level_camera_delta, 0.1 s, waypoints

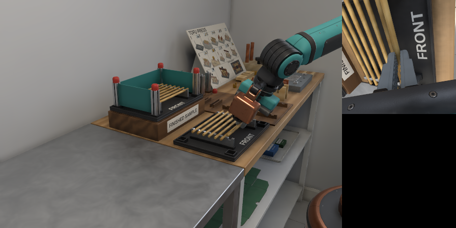R 209 376 890, -35 91 24, 75 42 -51, 7. Base. Camera 439, 0 36 93, 100 1 0

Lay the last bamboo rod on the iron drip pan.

R500505500500500500493 B500500500
